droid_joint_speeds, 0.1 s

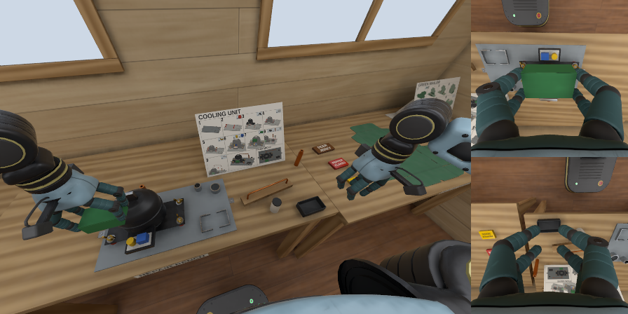R joints 91 115 -78 136 100 -99 -67, 269 -408 247, 0 1 -100, 1 100 1, 26, tips 18 -21 131, 19 21 131, -19 21 131, -19 -21 131. L joints 80 65 -63 127 98 -107 -29, 369 231 272, -1 0 -100, 1 100 0, 71, tips 18 43 131, 19 -45 131, -19 -45 131, -19 43 131. Torso joints 773. Base. Camera 129 -24 625, 67 -20 -72, -28 -96 0

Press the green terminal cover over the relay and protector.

[0.00, 0.00, 0.00, 0.00, 0.00, 0.00, 0.00, 0.77, 0.000, 0.000, 0.000, 0.000, 0.000, 0.000, 0.000, 0.000, 0.000, 0.000, 0.000, 0.000, -0.54, 0.13, -0.32, 0.11, -0.64, 0.55, -0.09, 0.50, 0.000, 0.000, 0.000, 0.000, 0.000, 0.000, 0.000, 0.000, 0.000, 0.000, 0.000, 0.000, 0.000, 0.000, 0.000, 0.00]
